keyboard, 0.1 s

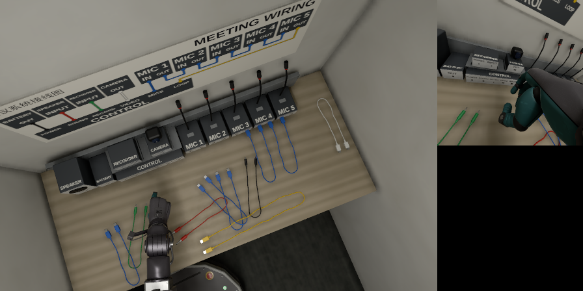R -256 1227 -13, -28 96 4, 11 -1 99, 9, tips 18 28 104, 18 67 105, 6 36 87, -9 32 78, -19 32 70. Base. Camera 1404, 0 98 18, 100 0 0

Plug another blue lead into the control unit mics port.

> d12 f4 s3 q2
